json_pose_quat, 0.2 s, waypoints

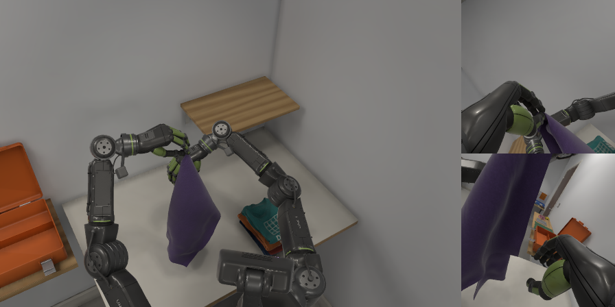R 564 -103 334, -14 39 -91, 14 92 37, 37, tips 15 21 124, 21 73 125, 4 74 125, -13 75 122, -28 77 110. L 465 -61 577, -16 -69 -71, 17 69 -71, 0, tips 15 -45 122, 22 -57 125, 4 -57 124, -13 -53 122, -28 -55 109. Base. Camera -324 329 1429, 59 -41 -70, -54 -84 5
{"right": {"position": [0.564, -0.103, 0.334], "rotation": [0.085, -0.057, -0.976, -0.194], "gripper": 0.037, "thumb": [0.015, 0.021, 0.124], "index": [0.021, 0.073, 0.125], "middle": [0.004, 0.074, 0.125], "ring": [-0.013, 0.075, 0.122], "little": [-0.028, 0.077, 0.110]}, "left": {"position": [0.465, -0.061, 0.577], "rotation": [0.042, -0.109, -0.917, 0.381], "gripper": 0.000, "thumb": [0.015, -0.045, 0.122], "index": [0.022, -0.057, 0.125], "middle": [0.004, -0.057, 0.124], "ring": [-0.013, -0.053, 0.122], "little": [-0.028, -0.055, 0.109]}, "base": [0.000, 0.000, 0.000]}

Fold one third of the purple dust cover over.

{"right": {"position": [0.559, -0.083, 0.334], "rotation": [0.103, -0.039, -0.981, -0.163], "gripper": 0.039, "thumb": [0.015, 0.019, 0.124], "index": [0.021, 0.075, 0.125], "little": [-0.028, 0.078, 0.110]}, "left": {"thumb": [0.017, -0.056, 0.116], "index": [0.020, -0.048, 0.122], "middle": [0.004, -0.054, 0.123]}}
